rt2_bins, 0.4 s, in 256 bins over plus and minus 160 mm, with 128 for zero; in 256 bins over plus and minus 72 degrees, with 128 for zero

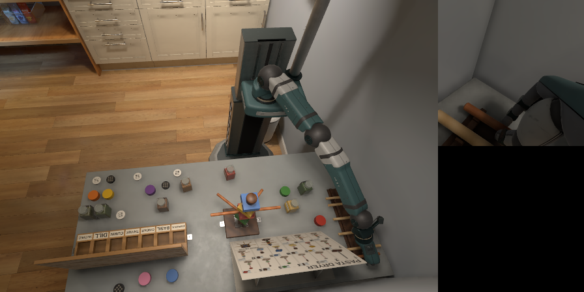R 805 336 28, 4 29 -96, 100 5 6, 0, tips 15 34 124, 17 55 125, 6 44 68. Base. Camera 849 -337 1115, -51 8 -86, 10 99 3

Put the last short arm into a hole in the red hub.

0 128 128 128 128 128 128 245 127 116 131 127 138 132 128 128 129 128 128 128
